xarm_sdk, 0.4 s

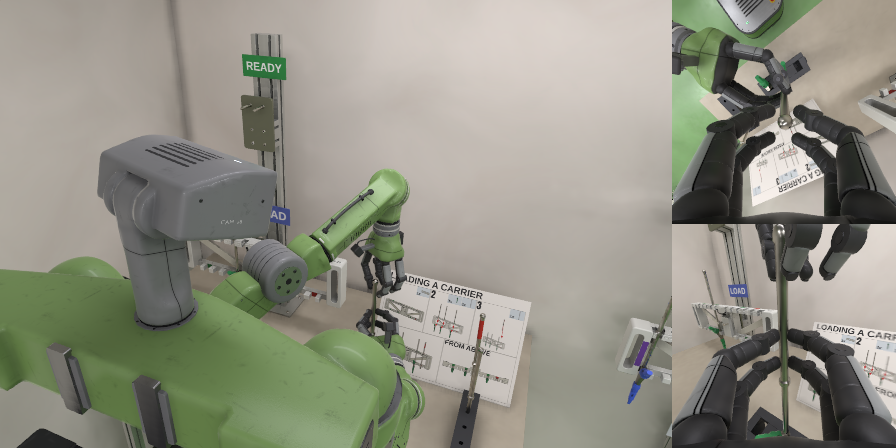R 597 -88 321, 86 51 0, 51 -86 0, 5, tips 19 -11 146, 18 10 146, -18 10 147, -18 -11 146. L 617 -95 409, 0 0 -100, 59 81 0, 19, tips 19 17 146, 18 -17 147, -18 -18 147, -18 17 146. Base. Camera -293 -333 1056, 83 33 -46, 38 -93 2
right.set_servo_cartesian([596.9, -87.5, 321.2, 78.8, -89.8, 131.7])
right.set_gripper_position(35)
right.move_thumb(18.6, -10.6, 146.3)
right.move_index(18.4, 10.5, 146.2)
right.move_middle(-18.4, 10.4, 146.7)
right.move_ring(-18.4, -10.7, 146.3)
left.set_servo_cartesian([616.6, -95.3, 409.4, 179.9, -0.1, 143.7])
left.set_gripper_position(127)
left.move_thumb(18.7, 17.4, 146.3)
left.move_index(18.4, -17.4, 147.0)
left.move_middle(-18.4, -17.6, 146.8)
left.move_ring(-18.4, 17.3, 146.2)
base.move(0.0, 0.0, 0.0)

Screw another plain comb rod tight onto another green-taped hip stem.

right.set_servo_cartesian([597.0, -87.3, 320.6, 111.5, -89.8, 99.1])
right.set_gripper_position(0)
right.move_thumb(18.5, 3.1, 139.8)
right.move_index(18.4, -8.4, 136.8)
right.move_middle(-18.4, -10.4, 136.3)
right.move_ring(-18.4, 9.1, 136.2)
left.set_servo_cartesian([618.5, -79.6, 409.6, 179.8, -0.3, 196.8])
left.set_gripper_position(128)
left.move_thumb(18.7, 17.5, 146.3)
left.move_index(18.4, -17.3, 147.0)
left.move_middle(-18.4, -17.5, 146.8)
left.move_ring(-18.4, 17.0, 145.9)
base.move(0.1, 0.1, 0.0)
